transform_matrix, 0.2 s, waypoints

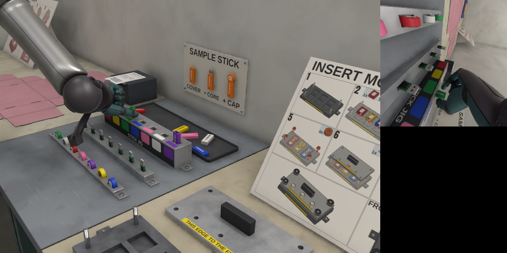R 593 63 71, 87 2 -50, -3 100 -1, 14, tips 15 26 124, 15 67 125, 6 43 72, -10 41 62, -22 39 58. Base. Camera 145 -735 447, 58 70 -42, 78 -63 1
matrix: -0.499 -0.028 0.866 0.593 -0.025 1.000 0.018 0.063 -0.866 -0.012 -0.500 0.071; gripper: 0.014; thumb: 0.015 0.026 0.124; index: 0.015 0.067 0.125; middle: 0.006 0.043 0.072; ring: -0.010 0.041 0.062; little: -0.022 0.039 0.058
base: 0.000 0.000 0.000

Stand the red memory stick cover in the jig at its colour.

matrix: -0.499 -0.028 0.866 0.593 -0.025 1.000 0.018 0.062 -0.866 -0.012 -0.500 0.081; gripper: 0.013; thumb: 0.015 0.027 0.124; index: 0.015 0.067 0.126; middle: 0.006 0.043 0.073; ring: -0.010 0.041 0.063
